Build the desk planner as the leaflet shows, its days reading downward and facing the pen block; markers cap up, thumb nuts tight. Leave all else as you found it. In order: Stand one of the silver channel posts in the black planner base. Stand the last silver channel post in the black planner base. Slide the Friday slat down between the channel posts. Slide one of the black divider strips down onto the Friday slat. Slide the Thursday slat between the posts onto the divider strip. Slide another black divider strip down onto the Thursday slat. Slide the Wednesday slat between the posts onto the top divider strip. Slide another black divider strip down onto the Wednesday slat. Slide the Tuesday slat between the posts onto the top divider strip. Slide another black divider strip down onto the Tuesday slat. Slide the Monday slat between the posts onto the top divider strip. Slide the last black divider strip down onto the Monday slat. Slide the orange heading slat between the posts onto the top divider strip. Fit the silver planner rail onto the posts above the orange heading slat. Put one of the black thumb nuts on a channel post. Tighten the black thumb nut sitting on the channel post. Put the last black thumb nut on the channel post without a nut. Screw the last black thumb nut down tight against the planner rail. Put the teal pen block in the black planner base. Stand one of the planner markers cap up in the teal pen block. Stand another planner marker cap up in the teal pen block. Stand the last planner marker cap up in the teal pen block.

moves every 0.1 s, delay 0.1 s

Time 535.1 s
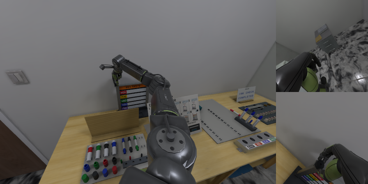C531 R458588426502600500464500593019t509530623i525564625m505564625r490540560l479540555e526558359 L329580148503600502590497543019t517477606i517429608m506456574r490460566l479461560e417551124 E434531

R501498500500520500500t513526490i497487495m500488495r500501497l500501498e489497501
R502499500500515500500t515522493i497490497m500489496l500501498
R502499500500509500500t516520494i497492497m500490496
Rt515518495r499501499l500501499
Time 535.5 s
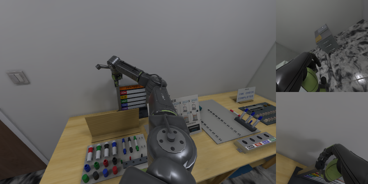C531 R458589426501600501488499599020t508530624i525563625m506566625r490541557l479541552e523558359 L329581148503600502590497543019t517477606i517429608m506456574r490460566l479461560e418551124 E434531

Rt515518495i498493498l500501499
Rt514519494
R503499500500502500500t513524492i498490497m500487495r500501499
R503499500500507500500t513526491i497489497
R502499500500513500500t513527490i497488496m499485494
